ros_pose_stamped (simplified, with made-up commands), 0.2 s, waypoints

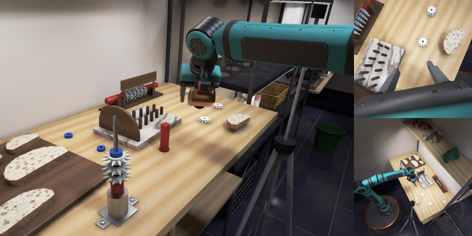R 536 -213 130, 20 -42 -89, -90 -43 0, 72. Base. Camera 287 556 430, 34 -84 -42, -92 -40 6
pose: {position: {x: 0.5361, y: -0.2126, z: 0.1299}, orientation: {x: 0.820, y: -0.520, z: 0.203, w: 0.126}}
gripper: {position: 0.0718}
base: {forward: 0.0000, left: 0.0000, turn_left: 0.000}

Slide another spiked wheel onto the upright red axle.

pose: {position: {x: 0.5349, y: -0.2737, z: 0.0936}, orientation: {x: 0.824, y: -0.512, z: 0.207, w: 0.127}}
base: {forward: -0.0002, left: 0.0002, turn_left: 0.000}
